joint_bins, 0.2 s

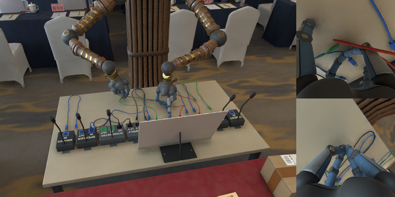R joints 75 61 -109 108 79 -83 -46, 490 -286 46, -23 30 -93, 16 95 27, 1, tips 0 -10 180, 9 0 183, -1 10 181, -11 1 180. L joints 23 63 -103 91 62 -79 -19, 605 -19 12, 0 0 -100, 5 100 0, 0, tips 0 6 162, 118 0 176, 0 -8 162, -121 0 175. Torso joints 384. Base. Camera 1771 -372 965, -79 16 -60, 19 98 0

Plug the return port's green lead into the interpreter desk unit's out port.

125 133 132 120 133 124 107 0 128 130 126 125 128 125 128 125 125 131 128 125 128 128 128 128 128 128 128 0 128 128 128 128 128 128 128 128 128 129 128 128 128 128 128 128
